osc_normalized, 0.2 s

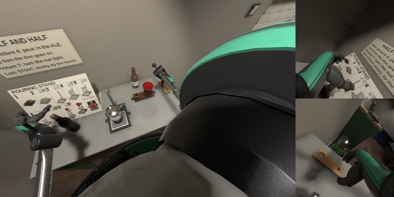R 378 -540 82, 1 1 -100, -26 -97 -1, 58, tips 15 10 124, 24 84 126, 7 83 126, -10 40 66, -21 39 59. L 560 207 293, 90 -34 -26, -35 -94 -1, 88, tips 15 5 124, 21 -98 126, 4 -98 125, -13 -98 121, -28 -97 106. Base. Head -41 56. Camera 57 -47 709, 42 -37 -83, -66 -75 0

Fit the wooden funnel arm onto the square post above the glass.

[0.006, -0.074, -0.103, 0.011, 0.001, -0.131, -0.21, 0.000, 0.000, 0.000, 0.000, 0.000, 0.000, 0.000, 0.000, 0.000, 0.000, 0.000, 0.000, 0.000, 0.000, 0.000, 0.000, 0.000, 0.000, 0.000, 0.000, 0.000, -0.84, 0.000, 0.000, 0.000, 0.000, 0.000, 0.000, 0.000, 0.000, 0.000, 0.000, 0.000, 0.000, 0.000, 0.000, 0.000, 0.000, 0.000, 0.000, 0.000, 0.000]
